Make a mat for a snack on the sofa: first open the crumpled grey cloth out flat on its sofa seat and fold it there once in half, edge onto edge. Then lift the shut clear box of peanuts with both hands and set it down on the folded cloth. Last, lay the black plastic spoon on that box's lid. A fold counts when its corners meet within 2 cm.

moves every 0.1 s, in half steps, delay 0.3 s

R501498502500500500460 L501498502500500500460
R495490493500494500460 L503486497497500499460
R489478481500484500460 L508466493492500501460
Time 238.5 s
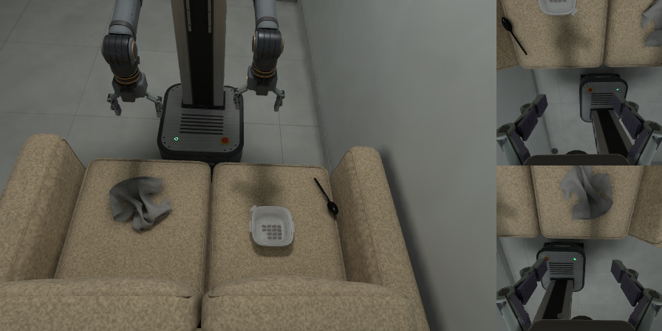C558 R436688399500600500400500498106e432613478 L524681406500600500400500498106e522615487

R479460461500470500460 L514434484485500499460
R473442442500454500460 L519406476478500499468
R465428427500444500461 L525382468474500499500
R460420419500436500500 L528370465472500499500
R459418415500434500500 L529364464470500500500
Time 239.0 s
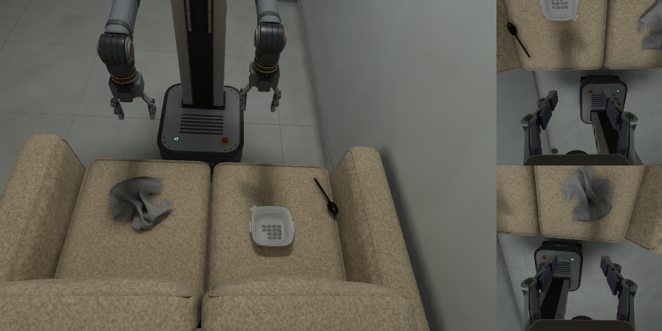C558 R435685395500600500401500490069e431613476 L525676405500600496400500498069e523615488

R458416413500432500500 L529362462470500498500
R458414413500432500500 L529362462470500498500
R458414413500432500500 L528366465470500498500
R456414414500434500500 L525382468474500499500
R458414413500434500500 L521406475478500499500
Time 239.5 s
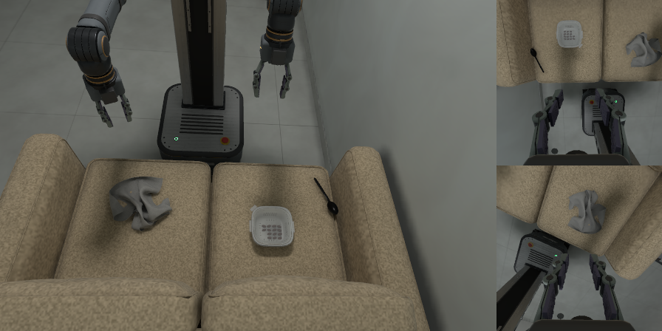C558 R428670380500600500413500451037e425612463 L530652398500597477400500498058e529615491

R459414415498434501500 L514434484
R459418417498436501500 L507462491492500501500
R463428428498444501500
R471442443500454500500
R480460463500470500500
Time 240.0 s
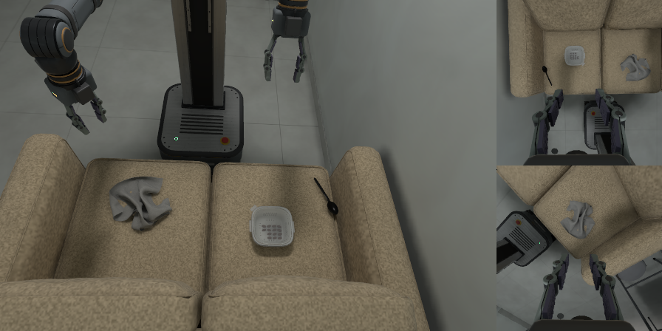C558 R420655364500600500442500419037e419605446 L534633393501593463400500498058e540614488

R489476481
hold
hold
hold
hold
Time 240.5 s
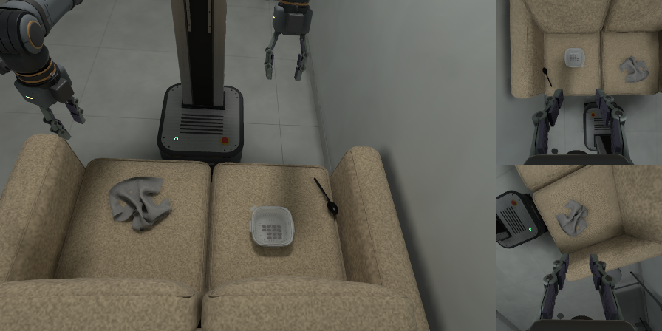C558 R415646354500600501463500407037e415597435 L534632392501593462400500498058e542613487

hold
hold
R499496504 L501496504
hold
hold
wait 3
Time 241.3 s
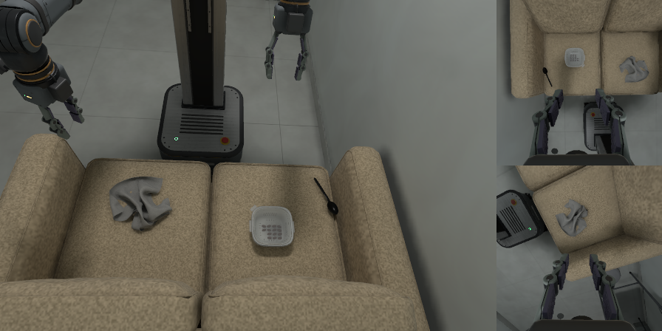C558 R415645354500600500464500407037e415597435 L534632392501593463400500498059e543613487

R501502502 L499502503
R501508502e499508498 L499508503e495512498
R501516502e499518498 L499518503e495520498
R501526502e499528498 L499526503e496532495
R501534502e499536498 L501534502e498540494
R501544502e499544498 L501544502e499548496
R499552503e499552498 L501552502e499554496
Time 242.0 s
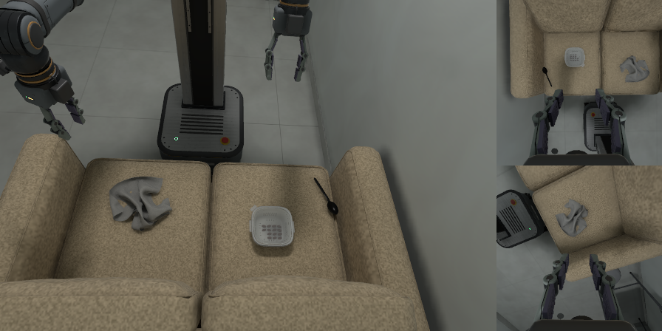C558 R415647354500600500464500407037e415598435 L534634393501593463400500498058e543614488

R499560503e499556498 L501562502e496558499
R499570503e499558498 L501570502e494560502
R499568503e499558498 L499568503e494560502
R500564500e499558498 L499564503e496560499
R500560500e499558498 L499560503e497562497
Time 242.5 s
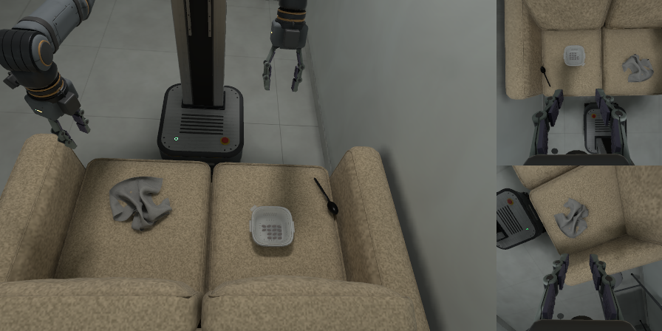C558 R415656354500600500464500407037e415607435 L534643393501593463400500498058e543622488

R501558502e499560498 L501560502e499562496
R501560502e499560498 L501560502e499562496
R499560503e499560498 L500560500e499562496
R499560503e499560498 L500560500e497562497
R499558503e499560498 L501558502e496562495
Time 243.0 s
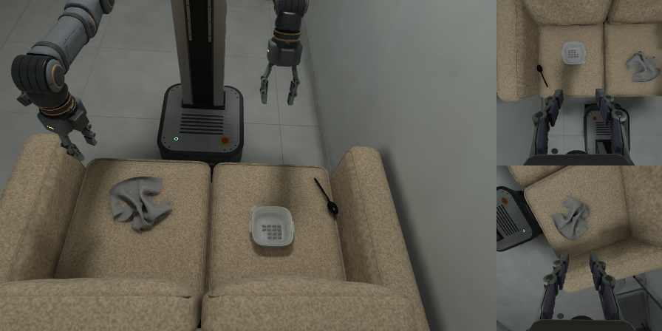C558 R415669354500600500464500407037e415618435 L534655393501593463400500498058e542634488

R499558503e499560498 L499558503e497562497
R501558502e499560498 L499556503e499562496
R501560502e499560498 L499560503e497562497
R501558502e499560498 L501560502e499562496
R501562502e499560498 L501562502e497562499
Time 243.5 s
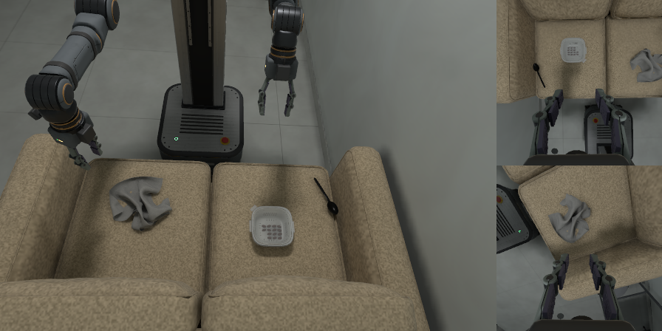C558 R415680354500600500464500407037e415629435 L534667392501593463400500498059e542645488

R501560502e499560498 L501560502e499562496
R501558502e499560498 L501558502e499562496
R499560503e499560498 L501560502e497562497
R498558501e499560498 L501560502e499562496
R498558501e499560498 L501558502e499562496
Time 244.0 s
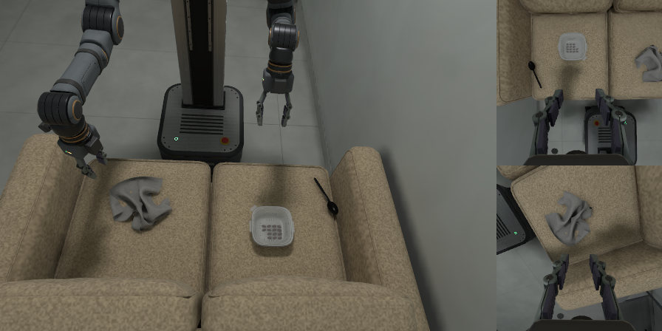C558 R415692354500600500464500407037e415641435 L534679393501593463400500498059e542657488

R500560500e499560498 L499560503e497562497
R501558502e499560498 L499558503e499562496
R501560502e500560500 L500560500e497562497
R501558502e500560500 L500558500e499562496
R499560503e500560500 L500560500e499562496
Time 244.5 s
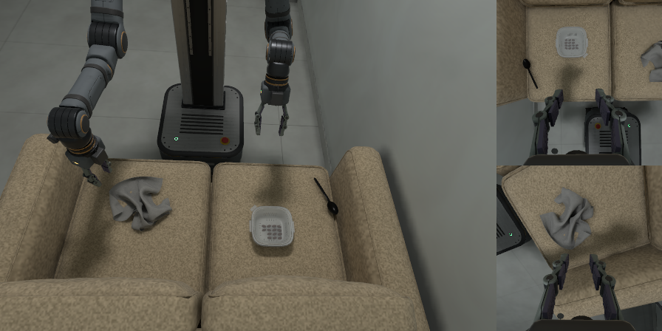C558 R415703354500600500464500407037e415652435 L534690393501593463400500498059e542668488

R501560502e499560498 L501560502e497562499
R499560503e499560498 L501562502e497562499
R501560502e499560498 L501560502e497562499
R501558502e499560498 L501558502e499562496
R500560500e499560498 L499560503e497562499
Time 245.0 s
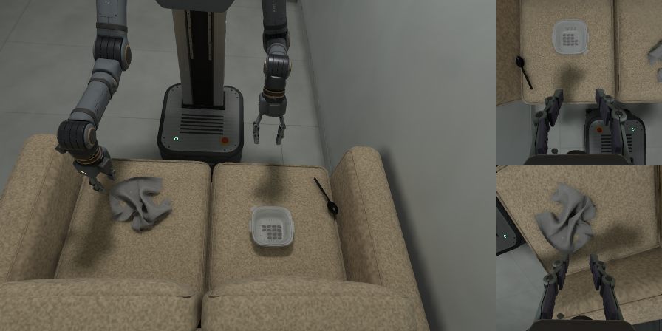C558 R415715354500600500464500407037e415664435 L534701392501593462400500498058e542680488

R500558500e499560498 L499558503e499562496
R498560501e499560498 L501560502e497562499
R499558503e499560498 L501558502e499562496
R499560503e500560500 L500560500e499562496
R501560502e500560500 L500560500e499562496
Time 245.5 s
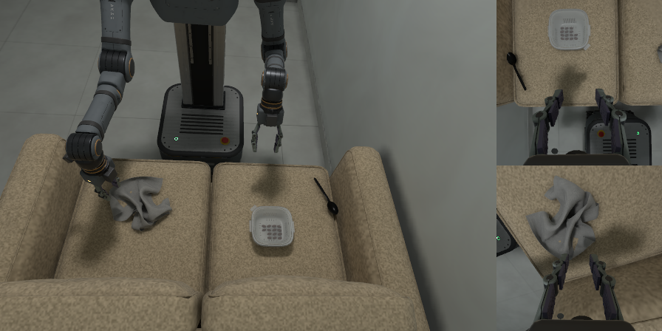C558 R415726354500600500464500407037e415675435 L534713393501593463400500498058e542691488

R501558502e500560500 L500558500e499562496
R501554502e499560498 L501554502e499562496
R500548500e499560498 L501548502e502562493
R500540500e499552498 L501540502e502554493
R500532500e499540498 L501532502e500542494
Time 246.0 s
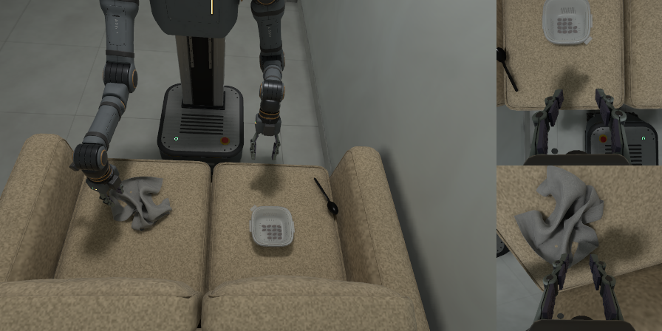C558 R415738354500600500464500407037e415687435 L534724392501593463400500498058e542703488

R498520501e499526498 L501522502e499528496
R499512503
hold
hold
hold
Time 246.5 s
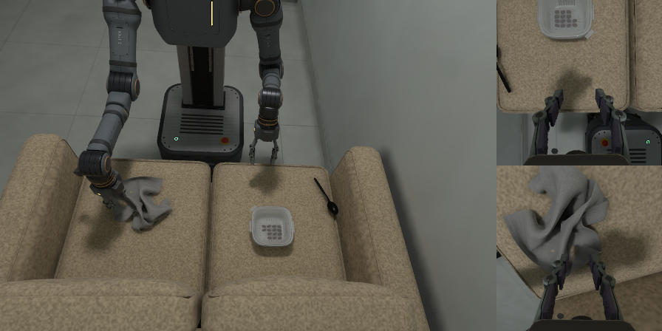C558 R415745354500600500464500407037e415696435 L534731393501593462400500498059e543712487

hold
R496520499500498500500
R493540498
R490556497
R490558497497498499500
R492544496
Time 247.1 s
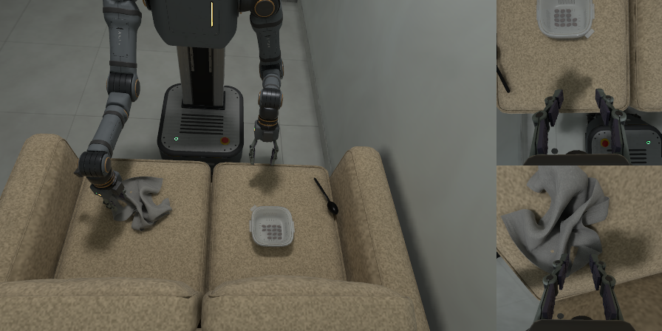C558 R415746354500600500464500407037e415697435 L534732393501593462400500498059e543713487

R496528499497500499490
R497514499498500501490
R498506501500500500490
R499506503500500500490 L498500501
R499504504502500499490
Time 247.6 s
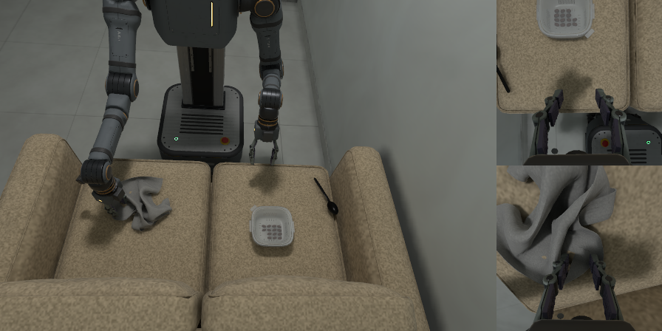C558 R413755353500600499465500406036e414697435 L534732393501593462400500498059e543713487

R500506506502500499490
R500506506502500499491
R500504506502500499493
R498500505502502499495
R489486510502506499500
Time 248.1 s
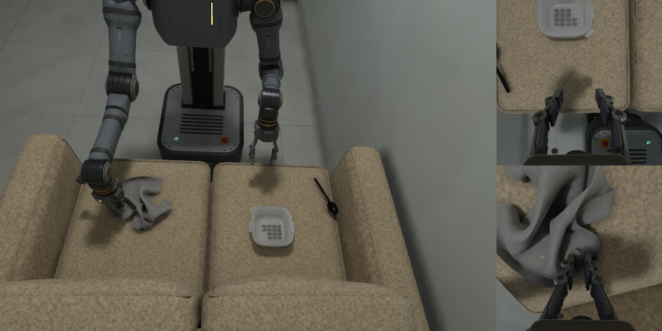C558 R413755353500600499465499406013e414697435 L534732393501593462400500498059e543713487

R476468517500512500500
R458452532501522502500
R444444546499532503500
R431452563499542504500
R425464576498548507500
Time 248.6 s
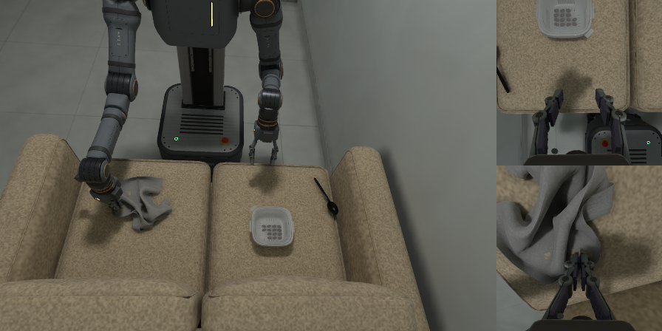C558 R411753355500600500462500408003e413698436 L534732393501593463400500498058e542713487

R423480587499552509500
R425490593500554511500
R430502593498556511500
R436508593497556510500
R443516591495558510500
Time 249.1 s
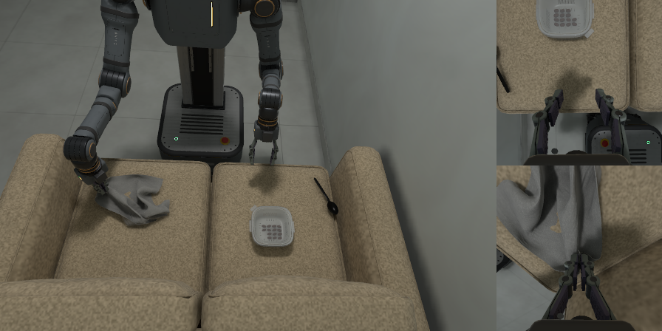C558 R399746367496600498438497421003e404703446 L534732393501593463400500498058e543713487

R448522587495558510500
R456530584495556510500
R460534578496552508500
R469534568498542505500
R477530555496532501500
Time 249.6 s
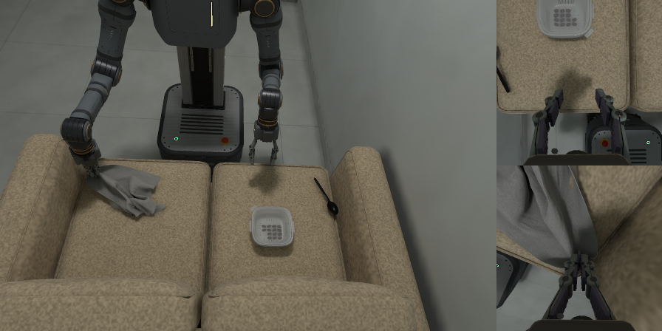C558 R388748384489599498415490449003e392707463 L534732393501593463400500498058e543713487

R486522537498520501500
hold
hold
hold
hold
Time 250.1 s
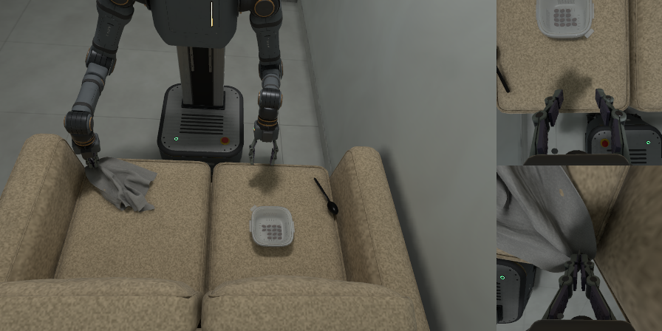C558 R383754395486599499405487471003e385707475 L534732393501593462400500498058e542713487

hold
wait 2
R501498502500500500527
R501496502
hold
R500490500
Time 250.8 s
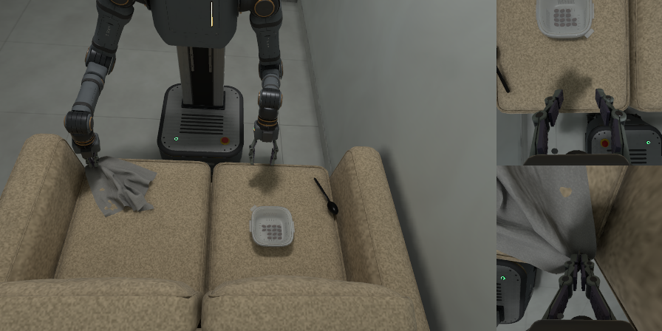C558 R382755395486599499405487472003e384707476 L534732393501593463400500498058e542713487

R505474496
R510456486
R523440464499504498489
R537438438500508494500
R550452410499516492500
